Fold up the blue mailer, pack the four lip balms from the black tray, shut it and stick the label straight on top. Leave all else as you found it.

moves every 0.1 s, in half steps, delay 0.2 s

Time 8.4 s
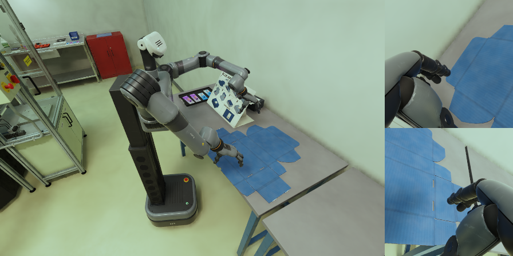C540 R532673392500600500600500505096t517487622i529606624m506607625r482607621e456557367 L579661480501600500400501495096t517513622i529394623m506393625r482393621e510602557

hold
R500494500 L500494500
R500480500e498482501 L500480500e500482500
R498464501e500464500 L498464501e500464500
R498454501e498454501 L498454501e500454500
R498450501e495454504 L498452501e500456500
R500452500e497456503 L500452500e500456500
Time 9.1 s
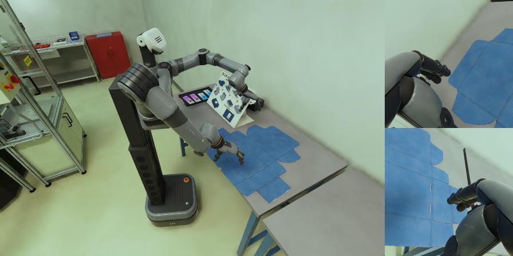C540 R532667392500600500600500505096t517487622i529606624m506607625r482607621e455553367 L579655480501600500400501495096t517513622i529394623m506393625r482393621e510598557

R500464500e503462497 L500462500e500460500
R500480500e512474492 L500480500e502470499
hold
hold
hold
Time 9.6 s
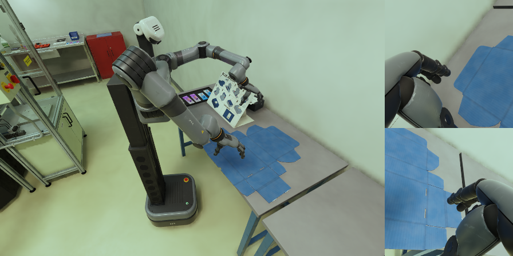C540 R532657393500600500600500505096t517487622i529606623m506607625r482607621e456542367 L579645480501600500400501495096t517513622i529394623m506393625r482393621e510587557

L500496500
hold
B500500498
B500500494
B500500487
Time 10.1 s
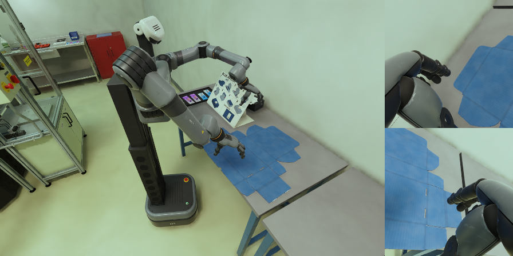C540 R532658392500600500600500505096t517487622i529606623m506607625r482607621e456542367 L579645480501600500400501495096t517513622i529394623m506393625r482393621e510587556

L500500500 B500500479
L499500498 B500500472
B500500466
R499500496 B500500460
B500500455
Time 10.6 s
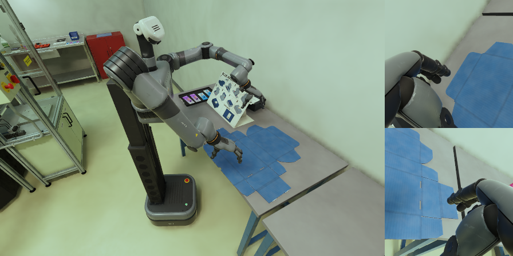C540 R527658385500600500600500498096t517487622i529606623m506607625r482607621e450542366 L580645469501600500400501502096t517513622i529394623m506393625r482393621e516587552

L499498498 B500500449
B500500444
B500500439
B500500435
B500500431
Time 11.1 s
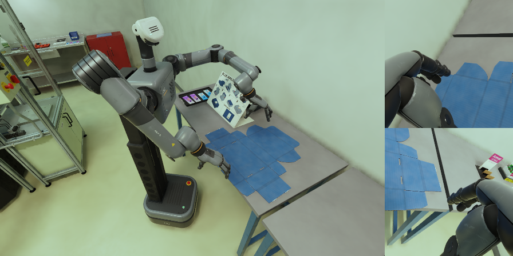C540 R510658368500600500598500479096t517487622i529606623m506607625r482607621e432542363 L578645440500600500402501521096t517513622i529394623m506393625r482393621e530587534

R498500501 B500500427
L498500499 B500500423
B500500421
B500500419
R498498501 B500500417
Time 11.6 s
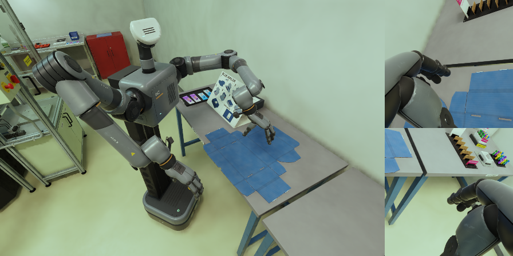C540 R480658349500600500588500453096t517487622i529606623m506607625r482607621e404542366 L565645400500600500412500547096t517513622i529394623m506393625r482393621e545587505

R498498501 B500500416
B500500416
B500500416
B500500417
B500500418
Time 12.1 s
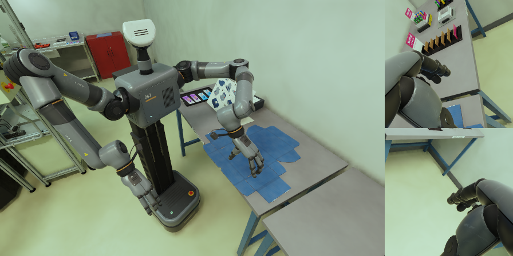C540 R441658339501600500569500428096t517487622i529606623m506607625r482607621e375542378 L538645360500600500431500572096t517513622i529394623m506393625r482393621e551587466

B500500420
B500500422
B500500426
B500500430
B500500434
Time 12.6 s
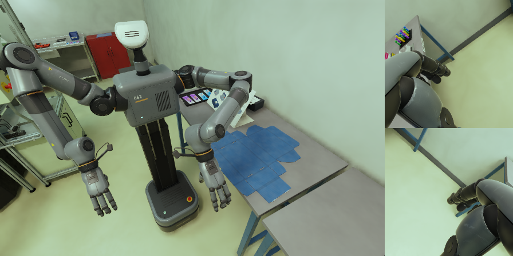C540 R402658341501600500544500410096t517487622i529606623m506607625r482607621e351542399 L501645332500600500456501590096t517513622i529394623m506393625r482393621e545587429

B500500437
L502500501 B500500442
B500500448
R502500499 B500500454
B500500460
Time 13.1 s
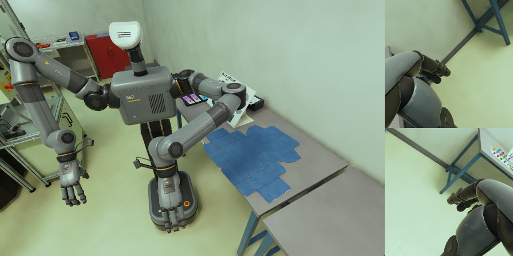C540 R373658351501600500521500402096t517487622i529606623m506607625r482607621e337542420 L467645318500600499479501598096t517513622i529394623m506393625r482393621e533587401

B500500466
B500500473
B500500479
L504500499 B500500485
R504498499 L504500501 B500500492
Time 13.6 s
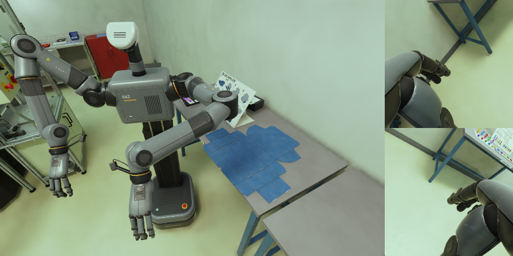C540 R358658359501600500508500400096t517487622i529606623m506607625r482607621e331542434 L447645315500600499492501600096t517513622i529394623m506393625r482393621e522587386

B502500498
R502500501 B508500500
L501500498 B517500500
B526500500
B535500500
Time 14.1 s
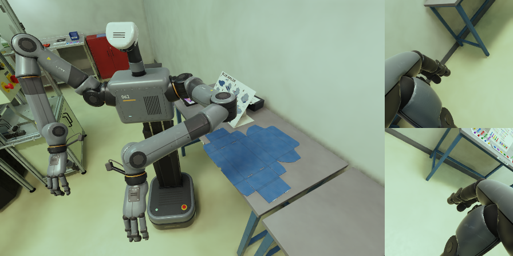C540 R356657360500600499506499400096t517487622i529606624m506607625r482607621e330542435 L444645313500600499494501600096t517513622i529394623m506393625r482393621e520587382

B543500500
B549500500
B555500500
B560500499
B563500499
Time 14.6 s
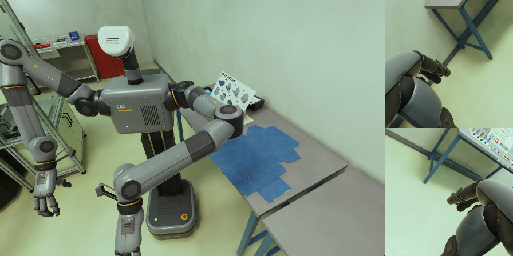C540 R358657336501600500506500400096t517487622i529606623m506607625r482607621e332542415 L445645289500600499494501600096t517513622i529394623m506393625r482393621e521587362

B565500499
B565500499
B564500499
B561500499
B558500499
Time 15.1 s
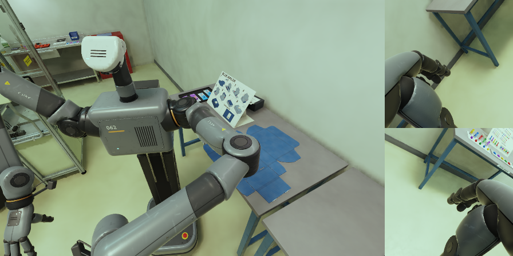C540 R360658301500600500506500400096t517487622i529606623m506607625r482607621e334542381 L447646254500600500494500600096t517513622i529394623m506393625r482393621e523587327

B553500500
B547500500
B539500500
B531500499
B522500500
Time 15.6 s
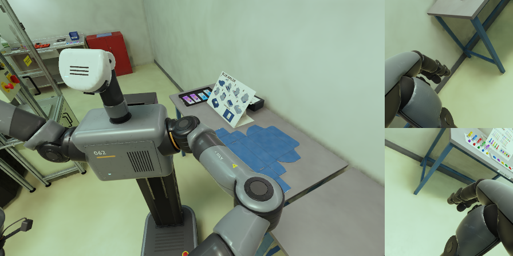C540 R361658271500600500505500400096t517487622i529606623m506607625r482607621e336542350 L448646224500600500495500600096t517513622i529394623m506393625r482393621e525587296

B514500500
hold
B500500503
B499500509
B499500516
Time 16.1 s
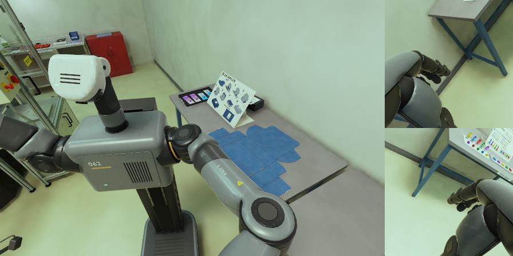C540 R362658263500600500505500400096t517487622i529606623m506607625r482607621e336542339 L449646216500600500495500600096t517513622i529394623m506393625r482393621e526587285

B500500522
R503500495 L505502496 B500500527
R503500497 B500500532
B500500537
B500500542
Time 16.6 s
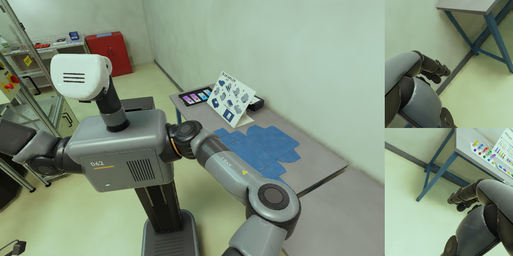C540 R370658258501600500513500401096t517487622i529606623m506607625r482607621e338542333 L460645217500600499487501599096t517513622i529394623m506393625r482393621e531587291

B500500546
R502500499 B500500551
B500500555
L502500501 B500500560
B500500563
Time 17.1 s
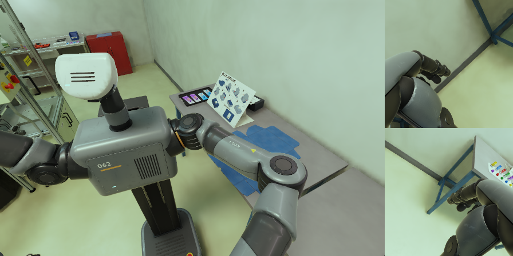C540 R390658249501600500530500405096t517487622i529606623m506607625r482607621e345542318 L486645225500600499470501595096t517513622i529394623m506393625r482393621e542587308

B500500567
L501500502 B500500570
B500500574
B500500576
B500500579
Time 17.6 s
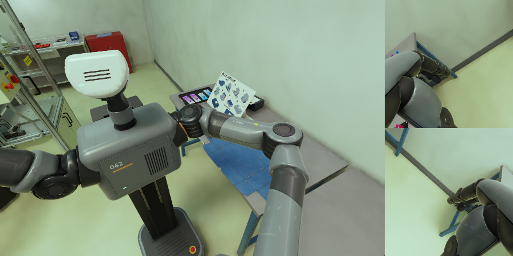C540 R421658241501600500553500415096t517487622i529606623m506607625r482607621e360542297 L520645242500600499447501585096t517513622i529394623m506393625r482393621e553587337

B500500581
B500500583
R501498502 B500500584
B500500585
B500500585
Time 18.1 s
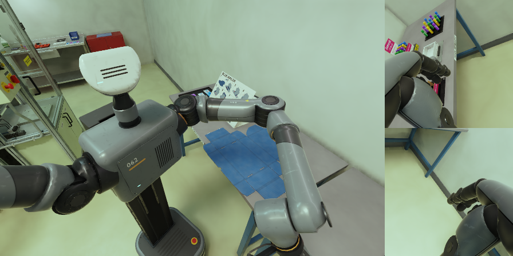C540 R460658243500600500576500435096t517487622i529606623m506607625r482607621e385542278 L554645274500600500424501565096t517513622i529394623m506393625r482393621e557587374

B500500585
B500500585
B500500585
B500500584
B500500582
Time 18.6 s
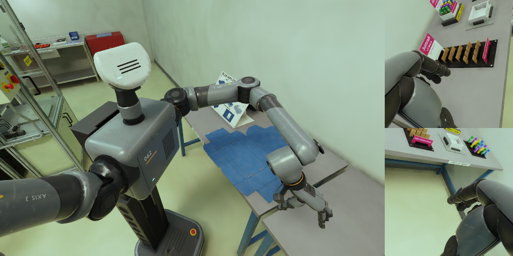C540 R499658258500600500593500463096t517487622i529606623m506607625r482607621e416542267 L578645318500600500407501537096t517513622i529394623m506393625r482393621e549587413

B500500580
B500500578
B500500576
B500500573
B500500569
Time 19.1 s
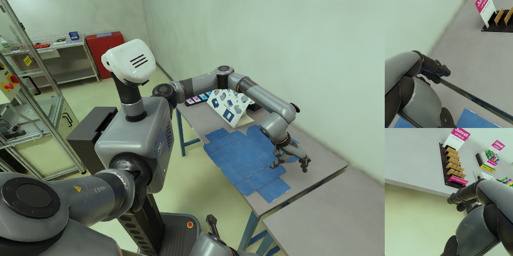C540 R529657283500600500600500493096t517487622i529606623m506607625r482607621e447542266 L586645364501600500400501507096t517513622i529394623m506393625r482393621e529587446

B500500566
B500500562
B500500558
R499500498 B500500553
B500500549
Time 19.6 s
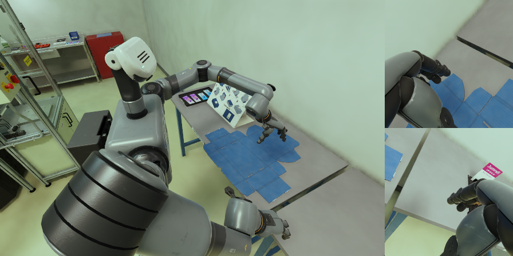C540 R547657310500600500598500519096t517487622i529606623m506607625r482607621e473542273 L582645403501600500402501481096t517513622i529394623m506393625r482393621e505587468

B500500544
B500500540
L499500498 B500500534
B500500529
R499500498 L501498498 B500500523
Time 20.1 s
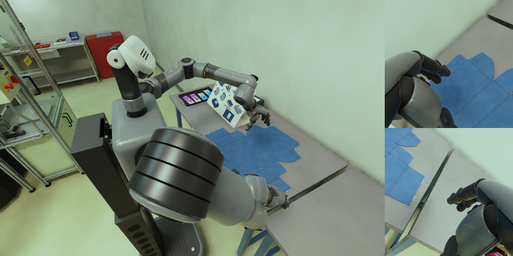C540 R556657330500600500593500536096t517487622i529606623m506607625r482607621e490542282 L574645428501600500407501465096t517513622i529394623m506393625r482393621e486587479

L501498498 B500500518
R499500496 B500500513
L499500498 B500500508
L499500498
hold
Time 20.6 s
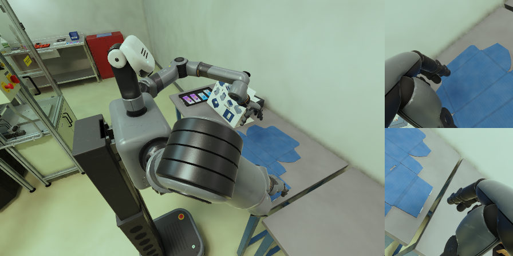C540 R558657339500600500591500542096t517487622i529606623m506607625r482607621e497542287 L569645438501600500409501458096t517513622i529394623m506393625r482393621e476587483

hold
hold
R503498503
R510496506501498496500
R519492509504496491500
R531490514505496488500e509524473
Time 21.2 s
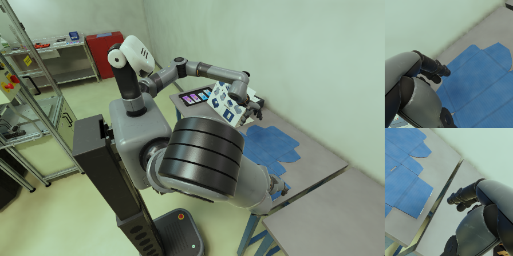C540 R559657339500600501590499543096t517487622i529606623m506607625r482607621e497542287 L569645438501600500410501457096t517513622i529394623m506393625r482393621e476587483

R538488516507494488500e514530467
R545484518508494483500e515536465
R554480522507494479500e518544462
R559478525507496479500e521554459
R565474523508498477500e523562456 L499500502
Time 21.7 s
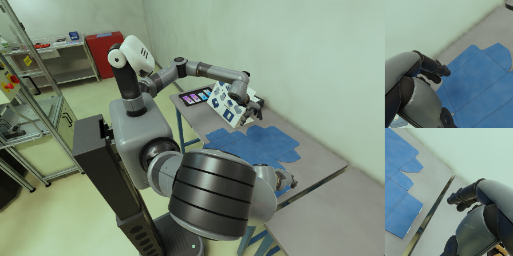C540 R569654344513599506587485547096t517487622i529606623m506607625r482607621e500548280 L569645437501600500409501458096t517513622i529394623m506393625r482393621e476587483

R568474520507498475500e525570457
R571474517506500476500e526580459
R573478515506504476500e528588465
R574480510504506476500
R573486506503510480500
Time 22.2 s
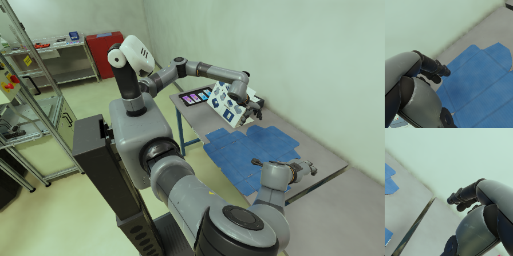C540 R589646350534593512581464547096t517487622i529606623m506607625r482607621e506566269 L569645438501600500409501458096t517513622i529394623m506393625r482393621e476587483

R570492505499512484500
R566502504499512488500
R559512504498512492500e530604510
R551524504495512497500e526610520 L500500500
R541534507493512504500e522606527
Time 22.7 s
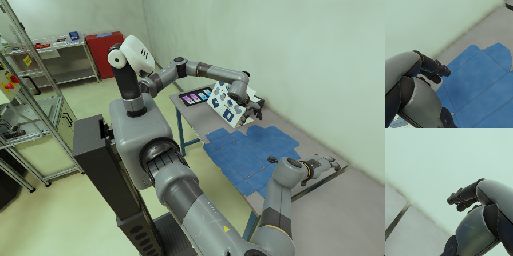C540 R609644351548587509579452539096t517487622i529606623m506607625r482607621e514593264 L569645438501600500409501458096t517513622i529394623m506393625r482393621e476587483

R533542514494510508500e521602538
R522550521493506512500e517598545
R513556525492504517500e515590552
R505558532491500519500e512582557
R496558538491496521500e509574560
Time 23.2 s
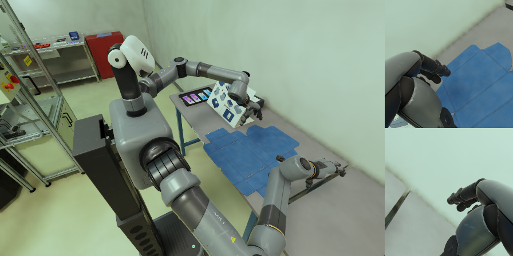C540 R618656354542591500585461535096t517487622i529606623m506607625r482607621e521622273 L569645438501600500409501458096t517513622i529394623m506393625r482393621e476587483

R490560544494492523500e507564560
R482560547493490527500e505554561
R476556548494486529500e507544560
R471552550496484530500e506534557
R466544549498482530500e506528550
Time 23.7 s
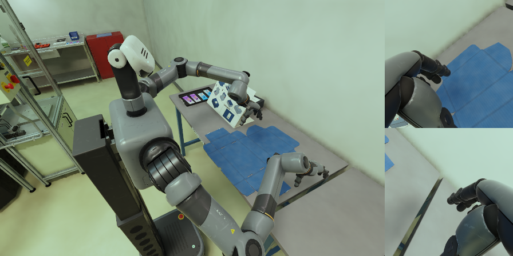C540 R615673366520598495589485543096t517487622i529606623m506607625r482607621e523641289 L569645438501600500409501457096t517513622i529394623m506393625r482393621e476587483

R465536545499480527500e504520545
R470526540500482521500e504514536
R476518532500486515500e504510528
R483510519501492510500e503506518
R492504509502496506500e500502508
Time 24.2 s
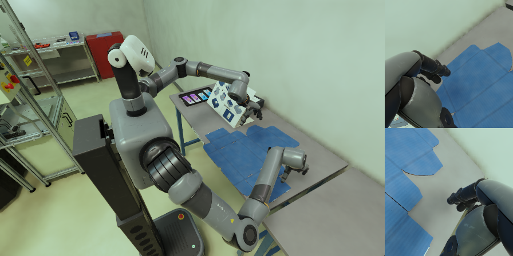C540 R606683378496600495581506558096t517487622i529606623m506607625r482607621e525648303 L569645438501600500409501457096t517513622i529394623m506393625r482393621e476587483

hold
R500500500
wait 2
L499500498
L500506492494500500500
L498514478485498498500
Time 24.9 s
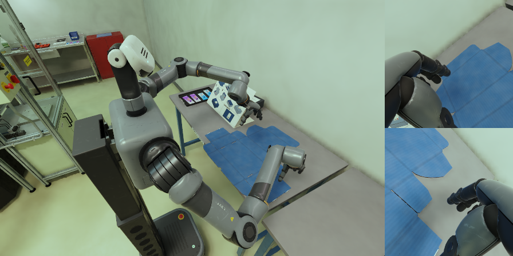C540 R604684380493600495579509561096t517487622i529606623m506607625r482607621e525649305 L569645438501600500409501457096t517513622i529394623m506393625r482393621e476587483

L496522464477496498500
L494528450466494497500e495524505
L490534436454492499500e495530505
L488534422444488499500e492542509
L485530411434482500500e490552507
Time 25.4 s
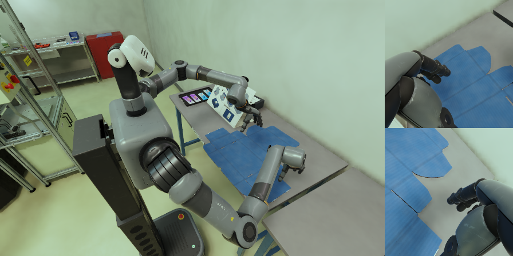C540 R604684380493600495579509561096t517487622i529606623m506607625r482607621e525649305 L568651427502597478411492455096t517513622i529394623m506393625r482393621e476591484

L483520405424476503500e484558509
L481508404412470506500e479564508
L483494409403464511500e475566507
L488478420397458517500e470572504
L494462441390452523500e463576502
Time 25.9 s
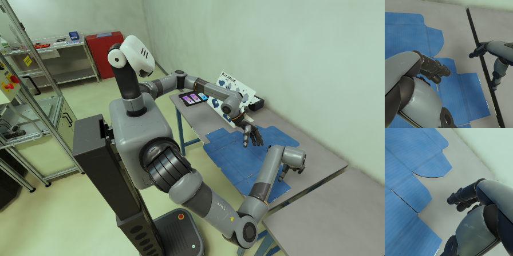C540 R604684380493600495579509561096t517487622i529606623m506607625r482607621e525649305 L563655400511559420422455456096t517513622i529394623m506393625r482393621e473605485

L503448466381448528500e458576499
L512436499374442532500
L523426537366438534500
L531420579360436535500
L533420624354434535500
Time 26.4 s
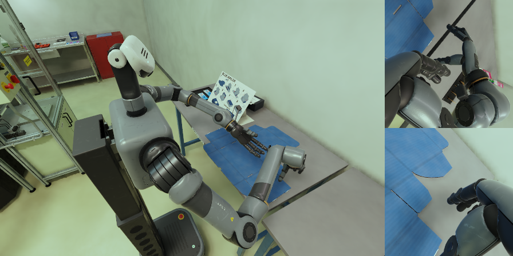C540 R604684380493600495579509561096t517487622i529606623m506607625r482607621e525649305 L566638391552468421454411505096t517513622i529394623m506393625r482393621e463624485

L527430663351430530500e445562482
L514456689350430528500e449554481
L497486696355432524500e452548478
L478516687362436520500e456542477
L458542668370438518500e459538479
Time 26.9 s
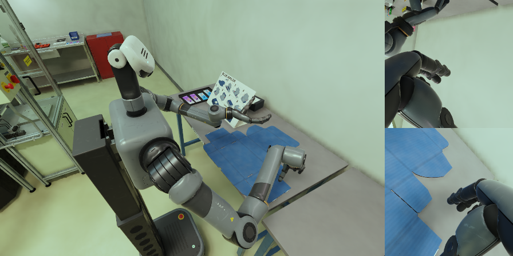C540 R604684380493600495579509561096t517487622i529606623m506607625r482607621e525649305 L574621436583459537448464577096t517513622i529394623m506393625r482393621e449641482

L442564641379440520500e460534478
L432576611389442519500e463530479
L422582583397446519500e463526479
L418582556406450520500e465522481
L416574534415452522500e470518482
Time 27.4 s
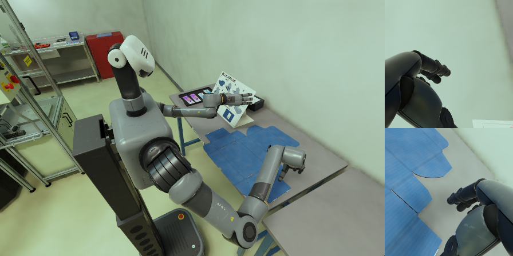C540 R604684380493600495579509561096t517487622i529606623m506607625r482607621e525649305 L559640477547549574412526538096t517513622i529394623m506393625r482393621e437650477

L418566517425456521500e470516483
L422556503433462521500e473512487
L427546494444468522500e476510488
L437534489454474519500e478508490
L445526489461478517500e483506490
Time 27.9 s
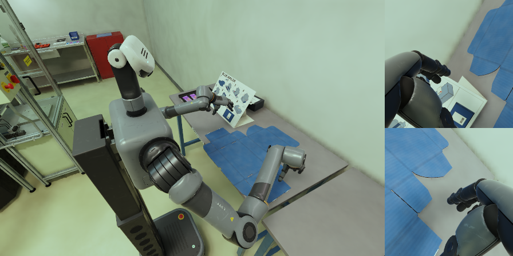C540 R604684380493600495579509561096t517487622i529606623m506607625r482607621e525649305 L535660482509595529403515483096t517513622i529394623m506393625r482393621e427655472

L455518488469482515500e486504494
L466512489477486513500e490504494
L475508493486492508500e493502496
L486504496493496504500
hold
